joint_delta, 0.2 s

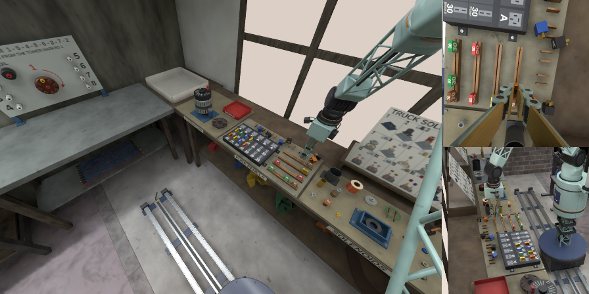R joints -25 42 104 0 34 -64, 735 321 61, 1 0 -100, 100 -2 1, 7. Torso joints 155. Base. Camera 35 266 711, 47 48 -74, 71 -70 0

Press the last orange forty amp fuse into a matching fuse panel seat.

R479497489501521614493 B500500500
